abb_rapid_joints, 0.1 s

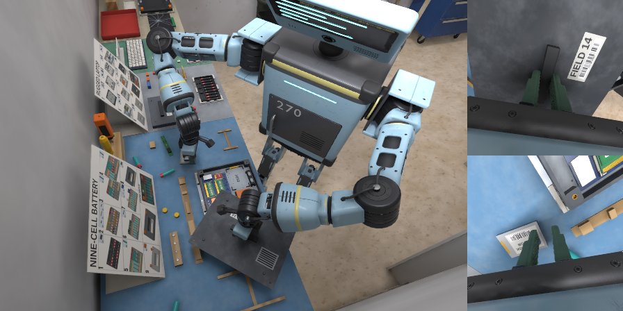R joints 103 70 -126 127 -111 62 -57, 306 -333 73, 0 1 -100, 88 47 1, 22. L joints 102 9 -114 82 94 -66 -13, 470 22 109, 1 0 -100, -100 -9 -1, 18. Torso joints 503. Base. Camera 781 131 988, -51 -29 -81, -55 84 5
T_ROB_R: MoveAbsJ [102.8,70.3,-125.8,126.6,-111.4,62.3,-56.9], vmax, fine, tool0;
T_ROB_R: g_MoveTo 21.6;
T_ROB_L: MoveAbsJ [102.1,9.4,-114.3,82.0,94.1,-66.1,-13.4], vmax, fine, tool0;
T_ROB_L: g_MoveTo 17.6;
Set_torso [502.8];
Set_base [0.0,0.0,0.0];

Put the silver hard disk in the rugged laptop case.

T_ROB_R: MoveAbsJ [99.3,75.2,-123.8,123.8,-112.4,61.0,-71.9], vmax, fine, tool0;
T_ROB_L: MoveAbsJ [102.5,9.5,-114.1,82.1,94.2,-66.3,-13.2], vmax, fine, tool0;
T_ROB_L: g_MoveTo 0.0;
Set_torso [501.7];
Set_base [0.1,0.0,0.0];
